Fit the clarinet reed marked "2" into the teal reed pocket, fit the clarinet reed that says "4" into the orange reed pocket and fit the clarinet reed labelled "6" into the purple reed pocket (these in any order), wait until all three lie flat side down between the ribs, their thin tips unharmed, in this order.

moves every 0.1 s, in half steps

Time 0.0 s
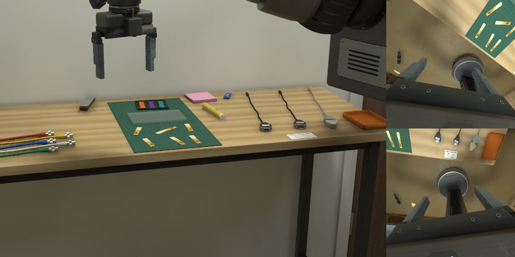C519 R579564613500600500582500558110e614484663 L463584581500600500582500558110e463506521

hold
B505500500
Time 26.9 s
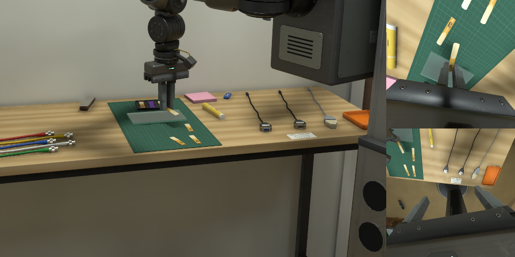C519 R556564646500600500582500558110e591484695 L482628659500600502421501438011e455532610

L489498534504404498500
L489500534503402497500
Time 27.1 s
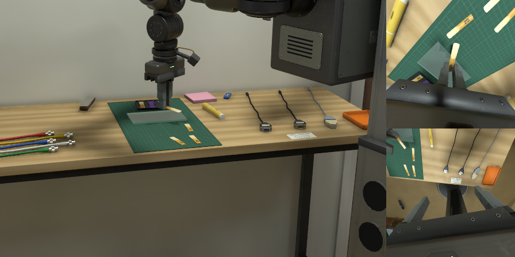C519 R556564646500600500582500558110e591484695 L481628662499600503437502422011e456534611

L489500534503402497500e509518511
L489500534503402497500e512512517
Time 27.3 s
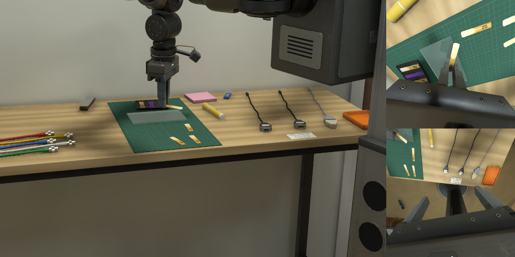C519 R556564646500600500582500558110e591484695 L480628666500600504474504404011e457536612

L488500532501404497500
L489500534503404497500e514500518
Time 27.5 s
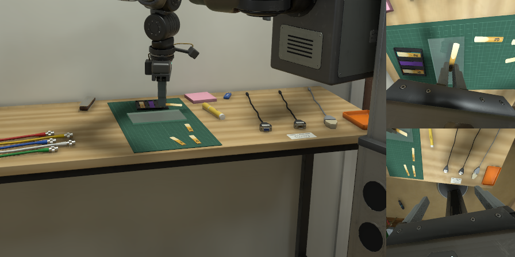C519 R556564646500600500582500558110e591484695 L479628669499600504505504400011e458537613

L489500534503406497500e516498521
L489498534503408497500e517494519
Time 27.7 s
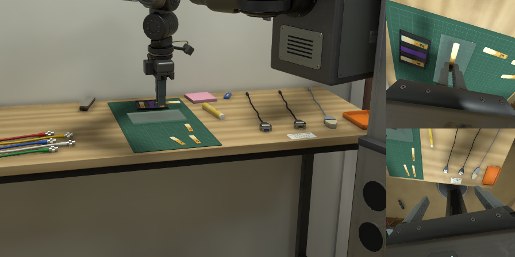C519 R556564646500600500582500558110e591484695 L478628671499600505529505404011e460537615

L491498533503410497500e517502519
L489500534503412497500e518506520
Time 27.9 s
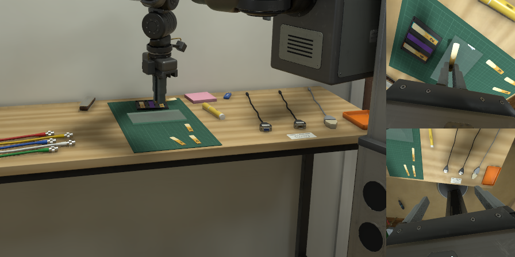C519 R556564646500600500582500558110e591484695 L476627675499600505562505422011e461537617

L488500532503416497500e517510519
L488500532502420495500e520500520
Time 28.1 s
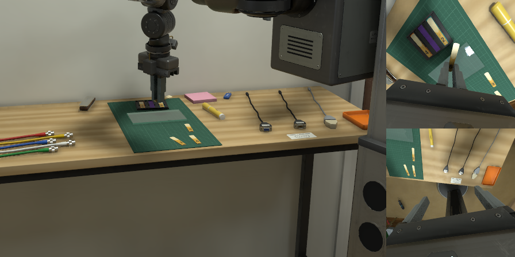C519 R556564646500600500582500558110e591484695 L475628678499600506582504442011e463538619

L488500532503426497500e521502521
L489502534503430497500e522510521
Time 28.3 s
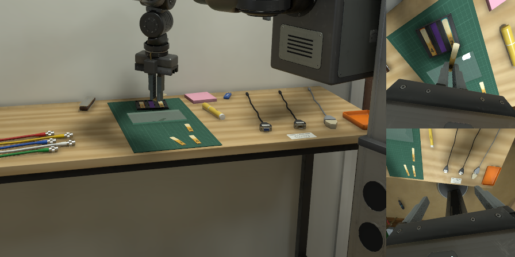C519 R556564646500600500582500558110e591484695 L474628680499600506591503459011e465537621

L490502531503438497500e521514521
L492504530503442497500
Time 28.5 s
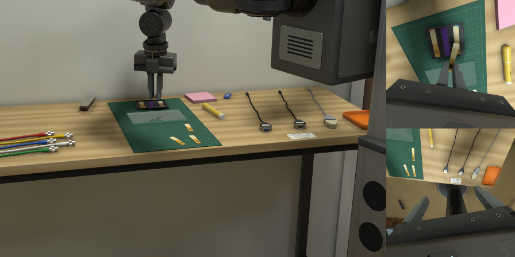C519 R556564646500600500582500558110e591484695 L473628684499600507599502485011e467539623

L490506526501450497500
L494508525501458497500
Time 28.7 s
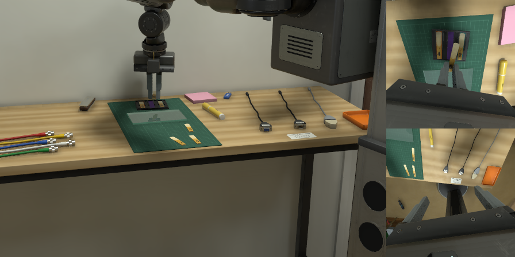C519 R556564646500600500582500558110e591484695 L472628686499600507600501499011e470540625

L494510520501472497500
L495512518502484499500
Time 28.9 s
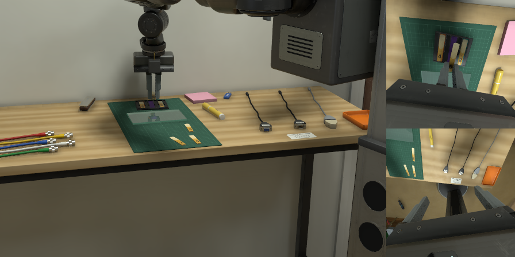C519 R556564646500600500582500558110e591484695 L472629689499600507599500514011e472542627

L494514511
L496514511
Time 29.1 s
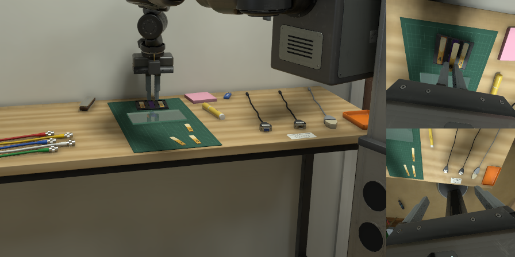C519 R556564646500600500582500558110e591484695 L471631691499600507599500517011e474543628

L498514505
L499514503
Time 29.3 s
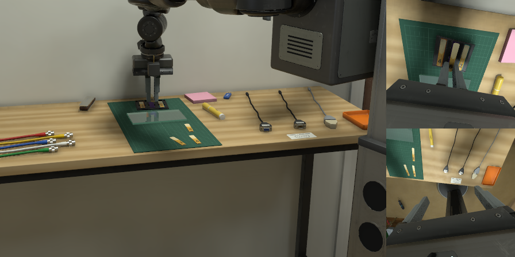C519 R556564646500600500582500558110e591484695 L471632691499600507599500517011e475544629

L500512500
L500510500
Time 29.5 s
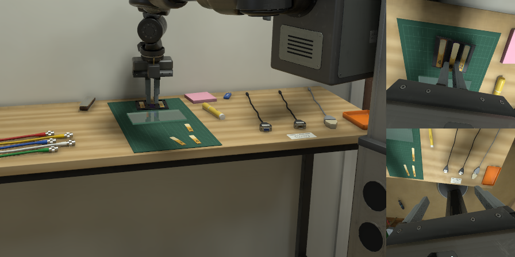C519 R556564646500600500582500558110e591484695 L471633691499600507599500517011e475545629

hold
L502504499
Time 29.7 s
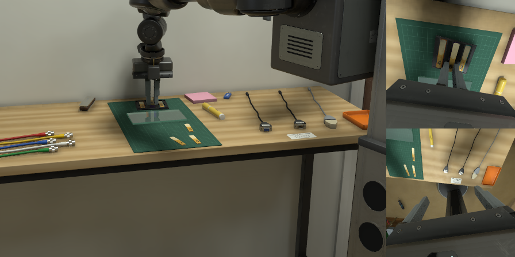C519 R556564646500600500582500558110e591484695 L471634691499600507599500516011e475545629

hold
hold
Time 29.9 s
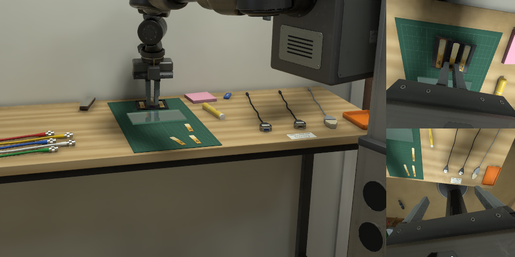C519 R556564646500600500582500558110e591484695 L471634691499600507599500516011e475545629

hold
L498502501
L499506503
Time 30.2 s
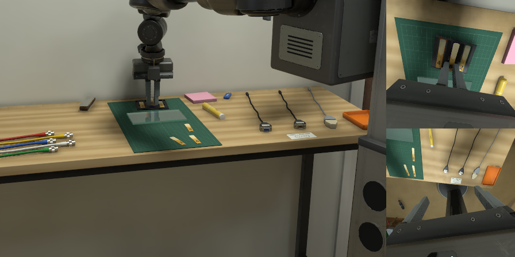C519 R556564646500600500582500558110e591484695 L471634691499600507599500516011e475545629

L501508502497500499500
L500506500
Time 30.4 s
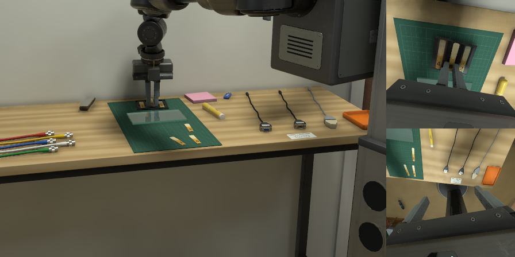C519 R556564646500600500582500558110e591484695 L471635692499600507599500516011e476546630

L499502498496500500500
L498502496496500500500
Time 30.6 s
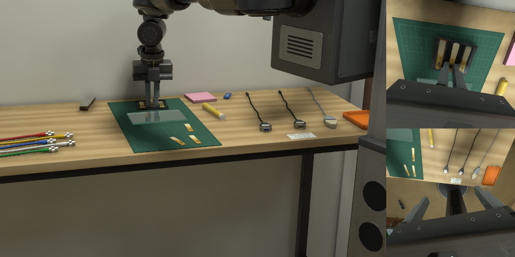C519 R556564646500600500582500558110e591484695 L471636691499600506599500517011e477546630

L501502497493500499500
L501502497491498500500
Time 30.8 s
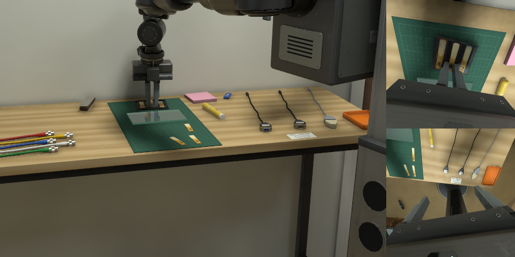C519 R556564646500600500582500558110e591484695 L471636691500600504599500517011e480547632

L502500499493500499500
hold
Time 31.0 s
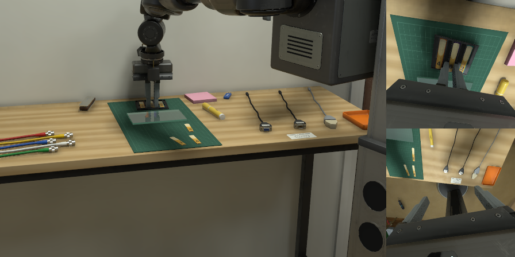C519 R556564646500600500582500558110e591484695 L471636691500600501599500517011e484547634

hold
hold
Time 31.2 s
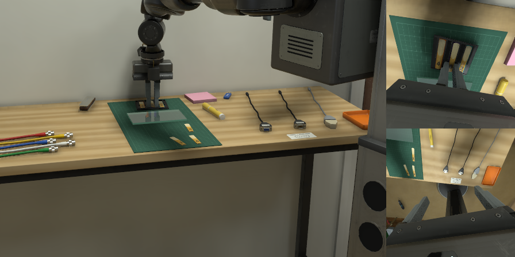C519 R556564646500600500582500558110e591484695 L471636691500600501599500516011e484547634

hold
hold
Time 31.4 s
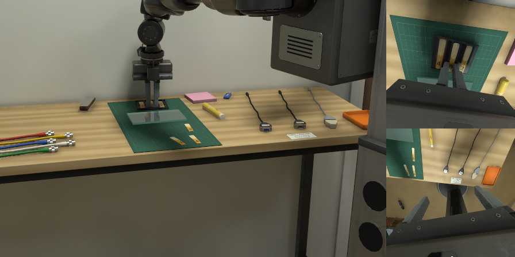C519 R556564646500600500582500558110e591484695 L471636691500600501599500516011e484547634

L501500502500500500505
hold
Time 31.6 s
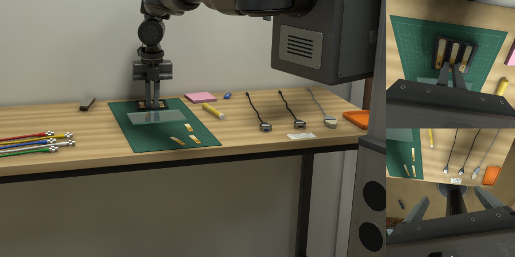C519 R556564646500600500582500558110e591484695 L471636691500600501599500516011e484547634

L500500500
hold
